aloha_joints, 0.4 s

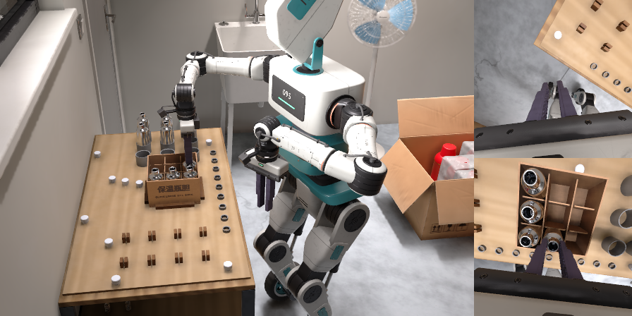R joints 86 48 -85 110 89 -93 82, 429 -202 155, -1 0 -100, -34 -94 0, 27. L joints 90 60 -79 125 96 -99 86, 363 239 206, 0 0 -100, 36 -93 0, 20. Torso joints 349. Base. Camera 1030 1347 1145, -39 -76 -51, -89 46 0
[1.572, 1.050, -1.387, 2.182, 1.679, -1.720, 1.505, 0.15, 1.505, 0.836, -1.492, 1.922, 1.545, -1.616, 1.430, 0.21, 0.349, 0.000, 0.000, 0.000]

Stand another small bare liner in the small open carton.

[1.571, 1.050, -1.388, 2.182, 1.678, -1.719, 1.505, 0.15, 1.513, 0.837, -1.520, 1.924, 1.543, -1.593, 1.433, 0.18, 0.350, 0.000, 0.000, 0.000]
